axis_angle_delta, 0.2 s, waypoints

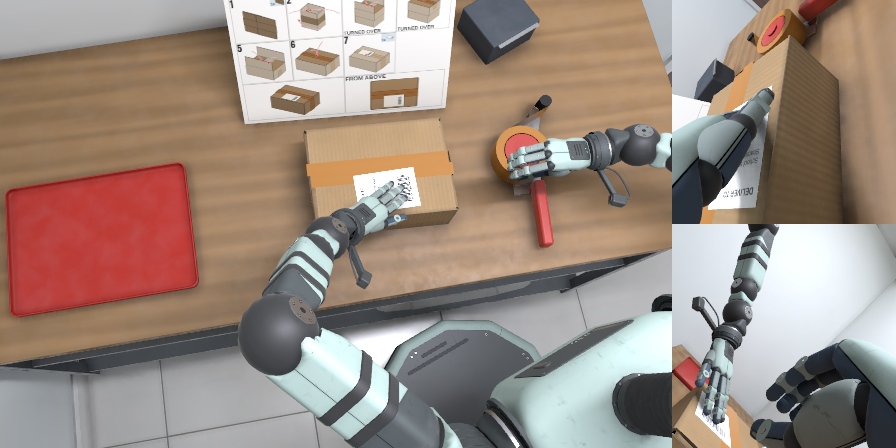R 396 -151 196, 28 71 -64, 23 60 77, 16, tips 12 25 105, 17 53 105, 3 54 105, -10 54 103. L 461 100 90, 2 -2 -100, -27 96 -2, 25, tips 47 -87 62, 22 -120 83, 4 -131 84, -15 -122 82. Base. Camera 239 306 1222, 22 -13 -97, -49 -87 1

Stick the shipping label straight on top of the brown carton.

right position: -0.4 -0.5 0.1; rotation: -0.09 -0.19 -0.98 3.0; gripper: 1.7; thumb: 0.0 0.0 0.0; index: 0.0 0.0 0.0; middle: -0.1 0.1 0.0; ring: 0.0 0.0 0.0
left position: -0.1 0.2 -0.6; rotation: 0.82 0.57 -0.01 2.1; gripper: 2.2; thumb: 0.0 0.0 0.0; index: 0.0 -0.1 -0.1; middle: 0.2 0.5 0.6; ring: 0.0 -0.1 -0.1
base: 0.0 -0.1 0.0
